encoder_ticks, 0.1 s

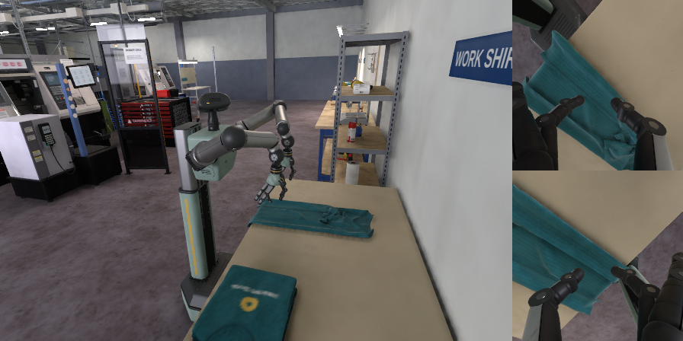R joints 124 34 -116 121 -73 22 -49, 446 -162 171, -2 -3 -100, -74 -67 3, 40, tips 0 -30 145, 23 102 129, 0 28 146, -23 102 129. L joints 121 29 -113 118 -70 22 39, 449 115 169, -3 -2 -100, 74 68 -4, 39, tips 0 29 145, 23 -102 129, 0 -28 147, -23 -103 129. Torso joints 681. Base. Camera 722 -1385 822, -27 89 -36, 96 28 -3
3457,2437,730,3424,1222,2293,1492,40,0,-30,145,23,102,129,0,28,146,-23,102,129,3429,2383,759,3389,1254,2303,2496,39,0,29,145,23,-102,129,0,-28,147,-23,-103,129,681,0,0,2048

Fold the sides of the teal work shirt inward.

3475,2415,693,3365,1246,2313,1535,40,0,-30,145,23,102,129,0,28,146,-23,102,130,3433,2360,739,3327,1256,2320,2368,39,0,29,145,23,-103,129,0,-28,147,-23,-103,129,682,0,0,2048
